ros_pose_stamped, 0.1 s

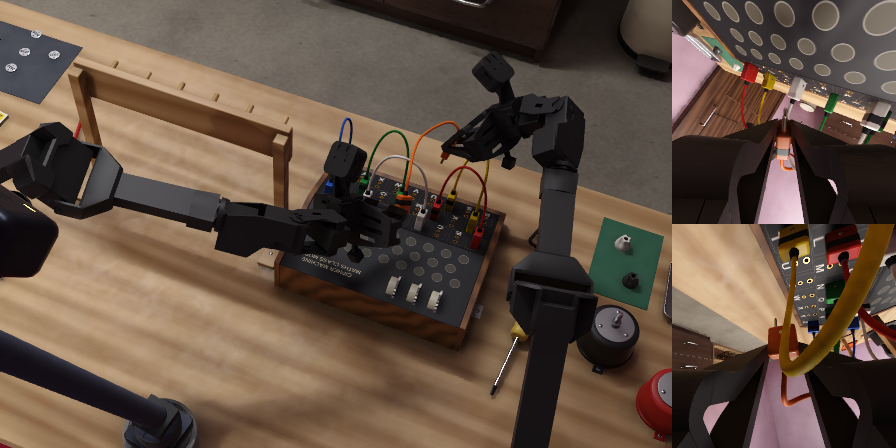R 593 -137 134, -6 73 -68, -96 15 24, 25. L 429 -129 137, 81 -38 -45, 18 88 -43, 11. Camera -344 -409 1271, 51 25 -82, 50 -87 4
right_pose: {position: {x: 0.5926, y: -0.1370, z: 0.1338}, orientation: {x: -0.561, y: 0.726, z: 0.335, w: 0.215}}
right_gripper: {position: 0.0254}
left_pose: {position: {x: 0.4293, y: -0.1289, z: 0.1367}, orientation: {x: -0.027, y: 0.850, z: -0.241, w: 0.468}}
left_gripper: {position: 0.0110}

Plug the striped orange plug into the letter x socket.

right_pose: {position: {x: 0.5821, y: -0.1376, z: 0.1164}, orientation: {x: -0.576, y: 0.726, z: 0.328, w: 0.184}}
right_gripper: {position: 0.0209}
left_pose: {position: {x: 0.4291, y: -0.1288, z: 0.1369}, orientation: {x: -0.026, y: 0.850, z: -0.240, w: 0.468}}
left_gripper: {position: 0.0067}
